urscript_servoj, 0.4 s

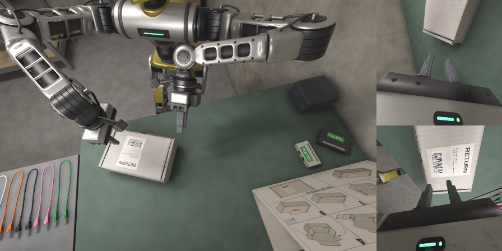R joints 119 15 -112 81 -60 82 -40, 476 -48 138, 0 0 -100, 99 13 0, 35. L joints 123 52 -107 139 -112 79 1, 413 162 153, 67 0 -74, -74 0 -67, 30. Torso joints 356. Base. Camera 608 266 641, -38 -16 -91, -21 97 -8
servoj([2.0805, 0.2644, -1.9606, 1.4087, -1.0438, 1.4336, -0.6952]) # right
rq_move(173) # right
servoj([2.1498, 0.8995, -1.8649, 2.4290, -1.9538, 1.3795, 0.0126]) # left
rq_move(185) # left
set_torso([0.356])
set_base([0.000, 0.000, 0.0000])

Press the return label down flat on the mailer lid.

servoj([2.1497, 0.5455, -1.9650, 1.6241, -1.0903, 1.4881, -1.0352]) # right
rq_move(145) # right
servoj([2.1506, 0.8973, -1.8639, 2.4278, -1.9521, 1.3810, 0.0134]) # left
set_base([0.000, 0.000, 0.0001])
